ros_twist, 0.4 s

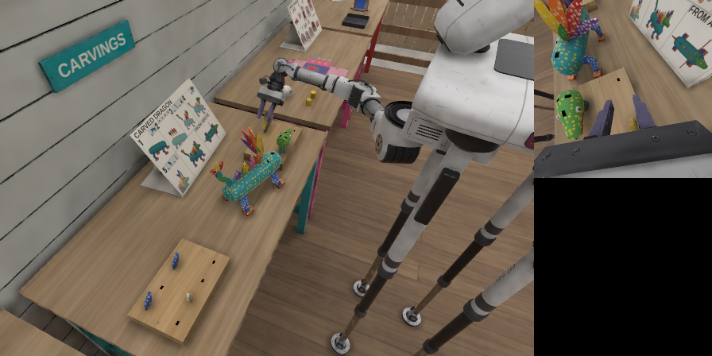R 796 -168 141, 0 68 -73, 100 -2 -2, 34. Base. Camera 217 803 933, 34 -60 -72, -86 -51 2

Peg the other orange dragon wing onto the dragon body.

twist: {linear: {x: 0.011, y: -0.064, z: -0.050}, angular: {x: 0.00, y: -0.01, z: 0.34}}
gripper: {position: 0.034}
cmd_vel: {linear: {x: 0.000, y: 0.000}, angular: {z: 0.000}}
